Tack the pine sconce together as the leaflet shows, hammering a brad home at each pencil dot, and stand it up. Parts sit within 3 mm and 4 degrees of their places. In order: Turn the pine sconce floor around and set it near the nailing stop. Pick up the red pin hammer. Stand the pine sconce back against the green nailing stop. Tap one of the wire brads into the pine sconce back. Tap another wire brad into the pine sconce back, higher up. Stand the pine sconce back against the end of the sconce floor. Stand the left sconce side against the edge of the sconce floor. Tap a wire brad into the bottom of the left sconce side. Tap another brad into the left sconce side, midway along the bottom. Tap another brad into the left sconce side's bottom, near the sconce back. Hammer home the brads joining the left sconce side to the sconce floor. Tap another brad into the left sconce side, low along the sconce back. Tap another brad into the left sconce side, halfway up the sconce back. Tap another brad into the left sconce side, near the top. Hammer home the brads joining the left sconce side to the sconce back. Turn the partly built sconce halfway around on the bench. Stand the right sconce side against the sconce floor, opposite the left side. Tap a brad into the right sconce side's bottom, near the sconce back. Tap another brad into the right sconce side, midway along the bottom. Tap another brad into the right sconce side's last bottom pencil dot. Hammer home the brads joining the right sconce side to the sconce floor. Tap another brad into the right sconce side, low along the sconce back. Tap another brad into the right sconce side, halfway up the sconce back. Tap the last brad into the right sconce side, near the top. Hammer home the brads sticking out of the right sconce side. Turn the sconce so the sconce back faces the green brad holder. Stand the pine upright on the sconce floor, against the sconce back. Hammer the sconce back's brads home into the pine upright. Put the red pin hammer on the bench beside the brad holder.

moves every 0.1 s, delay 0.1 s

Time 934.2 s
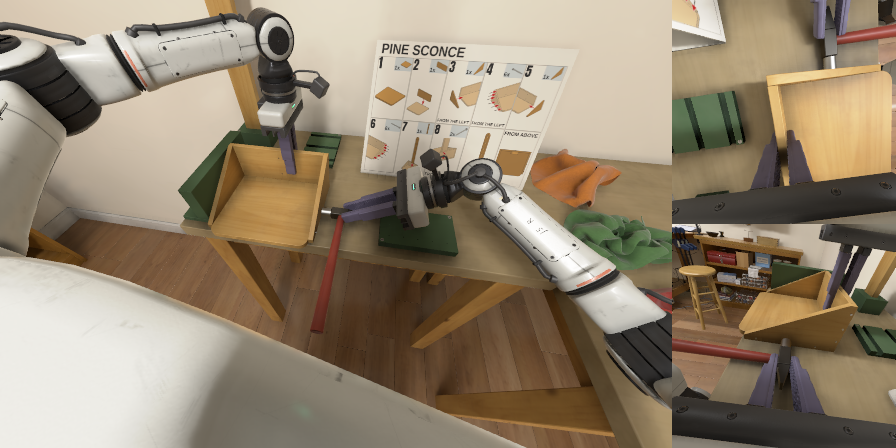C552 R503599335414549514516501599020e594574259 L471592365498600500482500402010e412527319 E520552

L500500500
hold
L500500500
hold
L500500500
R474498500 L501500500
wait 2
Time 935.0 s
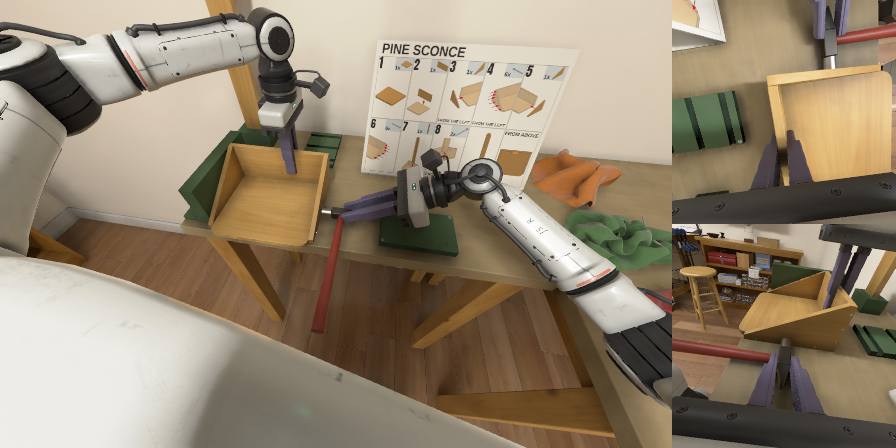C552 R504599335414549514516501599020e594574259 L471592365498600500482500402010e412527319 E520552

R474498501
hold
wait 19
R476498500501501504500
R487499500500501502500
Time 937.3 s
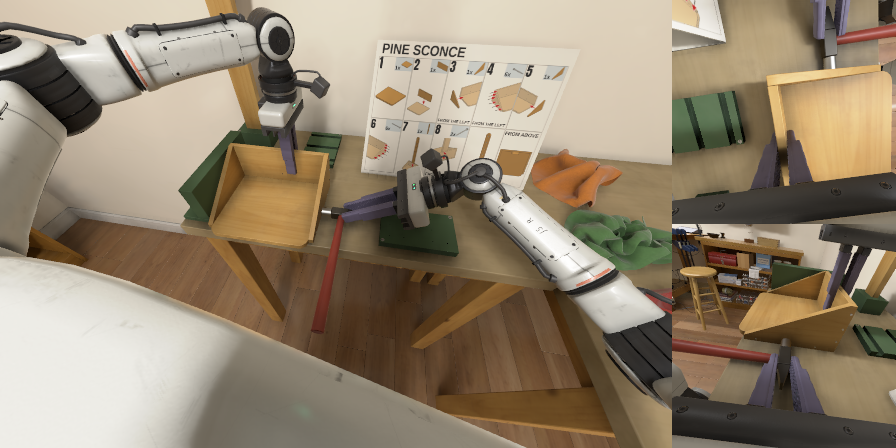C552 R504599335414549514516501599020e594574259 L471592365498600500482500402010e412527319 E520552

R501499500500500499500
R519495499499500499500
R535492498499500499500
R528493498 L499501500
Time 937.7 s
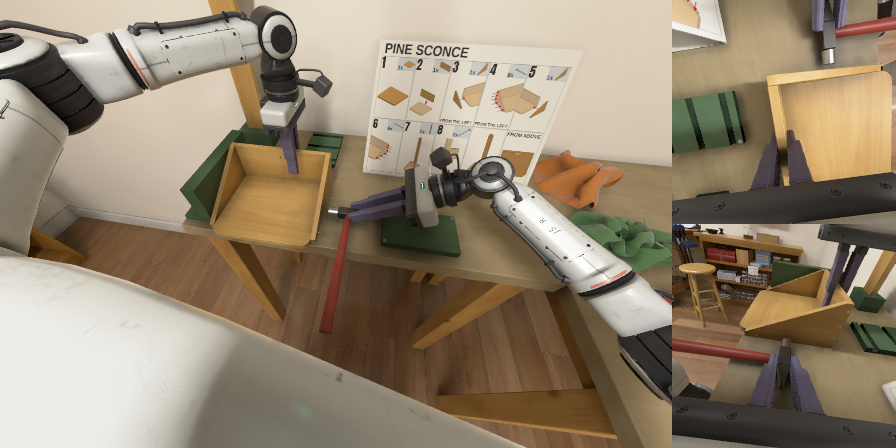C552 R510598334415550514517500599020e597573257 L473592364499600500482500402010e414527319 E520552

R510497499
L500500500
hold
R499500500 L499500500
hold
R492501489
